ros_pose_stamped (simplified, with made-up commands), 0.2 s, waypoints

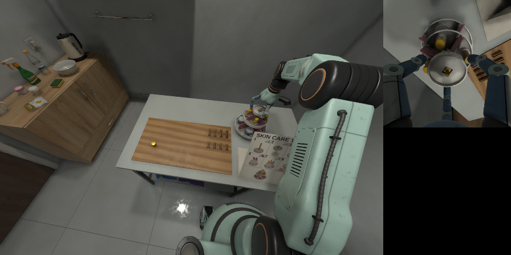R 607 -117 981, -1 1 -100, -44 90 1, 91, tips 0 -53 146, 46 27 147, -46 27 147. Base. Camera 39 220 1559, 55 8 -83, 14 -99 0
pose: {position: {x: 0.6070, y: -0.1175, z: 0.9807}, orientation: {x: 0.227, y: -0.974, z: -0.004, w: 0.002}}
gripper: {position: 0.0906}
thumb: {thumb_x: 0.0000, thumb_y: -0.0533, thumb_z: 0.1463}
index: {index_x: 0.0459, index_y: 0.0265, index_z: 0.1467}
middle: {middle_x: -0.0464, middle_y: 0.0269, middle_z: 0.1465}
base: {forward: 0.0000, left: 0.0000, turn_left: 0.000}

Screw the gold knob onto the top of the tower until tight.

pose: {position: {x: 0.6071, y: -0.1175, z: 0.9843}, orientation: {x: 0.227, y: -0.974, z: -0.004, w: 0.002}}
gripper: {position: 0.0901}
thumb: {thumb_x: 0.0000, thumb_y: -0.0528, thumb_z: 0.1463}
index: {index_x: 0.0461, index_y: 0.0271, index_z: 0.1460}
middle: {middle_x: -0.0460, middle_y: 0.0264, middle_z: 0.1464}
